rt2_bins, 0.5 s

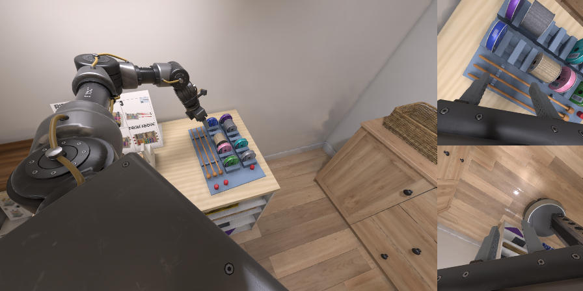R 446 -414 314, 0 0 -100, -98 -18 0, 40. L 538 518 137, 28 -8 -96, -19 -98 3, 72. Base. Head 40 50. Camera 109 49 707, 49 41 -77, 64 -77 0

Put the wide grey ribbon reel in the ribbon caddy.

0 128 128 128 128 128 128 162 210 89 117 129 121 79 88 128 128 128 128 128
